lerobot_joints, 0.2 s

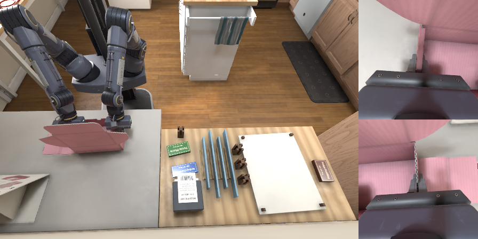R joints -32 39 -24 106 -48 18 59, 553 -131 25, 51 -5 -86, -8 -100 0, 2. L joints -28 44 -18 94 -23 27 27, 576 87 22, 40 -4 -91, -9 -100 1, 10. Torso joints 390. Base. Camera 998 286 839, -50 11 -86, 18 98 2
{"right_j1.pos": -31.8, "right_j2.pos": 38.9, "right_j3.pos": -23.6, "right_j4.pos": 105.8, "right_j5.pos": -48.3, "right_j6.pos": 18.1, "right_j7.pos": 59.4, "right_grip.pos": 2, "left_j1.pos": -28.2, "left_j2.pos": 43.6, "left_j3.pos": -17.7, "left_j4.pos": 93.9, "left_j5.pos": -23.2, "left_j6.pos": 26.9, "left_j7.pos": 26.9, "left_grip.pos": 9, "t1.pos": 390.3, "forward.pos": 0.0, "left.pos": 0.0, "turn_left.pos": 0.0}

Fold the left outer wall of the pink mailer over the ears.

{"right_j1.pos": -34.2, "right_j2.pos": 40.1, "right_j3.pos": -26.7, "right_j4.pos": 106.8, "right_j5.pos": -50.3, "right_j6.pos": 15.3, "right_j7.pos": 62.2, "right_grip.pos": 0, "left_j1.pos": -28.6, "left_j2.pos": 44.1, "left_j3.pos": -18.4, "left_j4.pos": 95.0, "left_j5.pos": -23.7, "left_j6.pos": 24.2, "left_j7.pos": 27.4, "left_grip.pos": 0, "t1.pos": 388.3, "forward.pos": 0.0, "left.pos": -0.1, "turn_left.pos": 0.0}
